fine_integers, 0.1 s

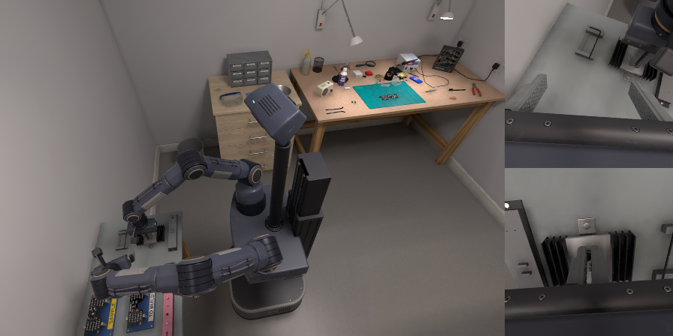R 554 -30 36, 0 0 -100, 100 0 0, 6. L 632 110 151, 22 -68 -70, -95 -31 0, 110. Base. Camera 179 595 1150, -11 -65 -75, -98 18 0
55394,-2993,3630,-22164,-22222,-51,558,63211,10999,15144,20579,-14984,8599,11000,0,0,0

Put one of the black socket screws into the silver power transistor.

55377,-3007,3649,-22164,-22217,-44,1558,63194,10993,15170,20586,-14991,8593,11000,-5,-13,0
